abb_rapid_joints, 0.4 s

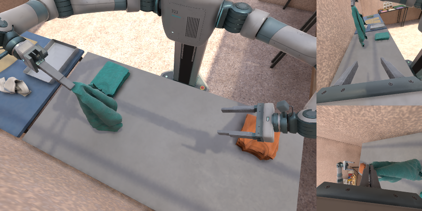R joints 108 48 -84 68 140 -79 31, 710 -243 489, 15 81 -56, -1 -57 -82, 3. L joints 100 72 -91 96 144 -69 -69, 577 316 341, 10 -83 -55, -99 -8 -6, 89. Torso joints 693. Base. Camera 855 193 979, -35 -21 -91, -39 92 -6
T_ROB_R: MoveAbsJ [107.8,48.0,-83.8,67.7,139.9,-79.1,30.9], vmax, fine, tool0;
T_ROB_R: g_MoveTo 3.4;
T_ROB_L: MoveAbsJ [99.9,72.3,-90.9,96.4,143.7,-69.1,-69.1], vmax, fine, tool0;
T_ROB_L: g_MoveTo 88.6;
Set_torso [693.3];
Set_base [0.0,0.0,0.0];

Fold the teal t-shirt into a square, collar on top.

T_ROB_R: MoveAbsJ [105.2,49.5,-86.3,75.1,138.7,-72.5,31.3], vmax, fine, tool0;
T_ROB_R: g_MoveTo 2.4;
T_ROB_L: MoveAbsJ [100.7,72.5,-91.4,95.0,140.5,-72.4,-68.9], vmax, fine, tool0;
T_ROB_L: g_MoveTo 84.6;
Set_base [-0.1,0.1,0.0];
